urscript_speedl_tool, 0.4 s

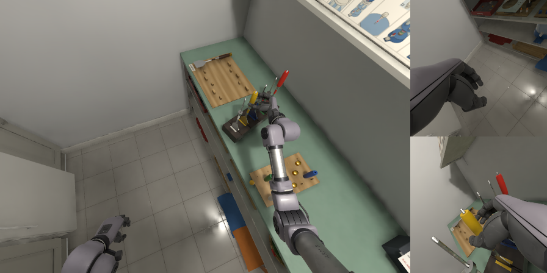R 228 594 477, -72 40 57, 61 -4 80, 38, tips 15 20 124, 23 74 125, 5 74 125, -11 40 63, -27 38 57. L -339 779 -64, 3 98 -21, 7 -21 -98, 26, tips 15 -26 124, 22 -68 126, 5 -68 126, -11 -40 66, -27 -38 59. Base. Camera 851, 0 90 44, 100 0 0

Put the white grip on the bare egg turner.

speedl(in_tool([-0.001, 0.000, -0.008, 0.00, 0.00, 0.00]), a=5) # right
rq_move(153) # right
set_thumb([0.000, 0.000, 0.000]) # right
set_index([0.000, 0.000, 0.000]) # right
set_middle([0.000, 0.000, 0.000]) # right
set_ring([0.000, 0.001, 0.003]) # right
set_little([0.000, 0.000, 0.000]) # right
speedl(in_tool([0.000, 0.000, 0.000, 0.00, 0.00, 0.00]), a=5) # left
rq_move(184) # left
set_thumb([0.000, 0.000, 0.000]) # left
set_index([0.000, 0.000, 0.000]) # left
set_middle([0.000, 0.000, 0.000]) # left
set_ring([0.000, 0.000, 0.000]) # left
set_little([0.000, 0.000, 0.000]) # left
set_base([0.000, 0.000, 0.000])
